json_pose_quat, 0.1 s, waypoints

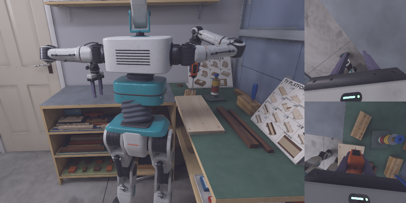R 438 -273 257, 7 2 -100, 26 -97 0, 42. L 296 419 81, 0 0 -100, 97 -23 0, 60. Base. Camera -917 -302 542, 90 22 -36, 23 -97 -2
{"right": {"position": [0.438, -0.273, 0.257], "rotation": [0.003, -0.991, -0.131, -0.037], "gripper": 0.042}, "left": {"position": [0.296, 0.419, 0.081], "rotation": [0.000, 0.785, 0.620, -0.001], "gripper": 0.060}, "base": [0.000, 0.000, 0.000]}

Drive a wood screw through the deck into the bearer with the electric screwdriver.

{"right": {"position": [0.379, -0.270, 0.250], "rotation": [0.006, -0.990, -0.131, -0.046], "gripper": 0.032}, "left": {"rotation": [0.005, 0.786, 0.619, -0.001]}}
